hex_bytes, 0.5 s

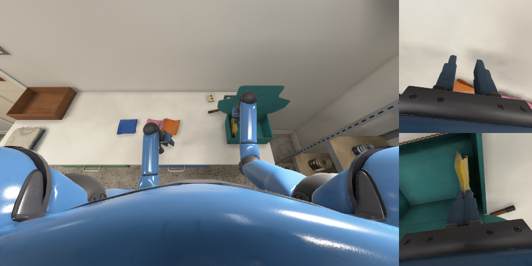R 236 721 454, 0 100 6, -100 0 0, 4. L -194 800 330, 21 98 7, -98 21 1, 34. Base. Head 0 63. Camera 872, 0 89 46, 100 0 0

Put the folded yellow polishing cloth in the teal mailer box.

80C802915778866809F00800800800800800800A49800800800800800
